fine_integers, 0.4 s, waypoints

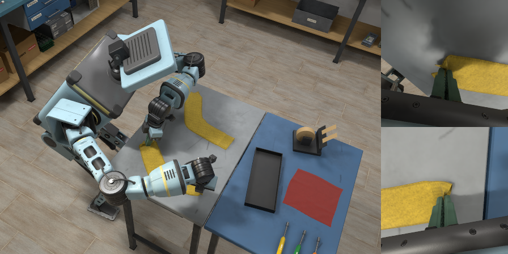R 622 -245 836, -3 26 -97, 100 7 -1, 3. L 332 -110 836, -20 -16 -97, 61 -79 0, 3. Base. Camera 757 -1000 2061, -17 64 -75, 94 32 6
62160,-24490,83583,-20062,-21411,-2520,274,33210,-10986,83598,28658,9808,-3756,325,0,0,0

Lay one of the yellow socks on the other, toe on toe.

62020,-23439,86173,-20059,-21390,-2451,0,33458,-9984,86307,28589,9851,-3782,515,-8,-10,0
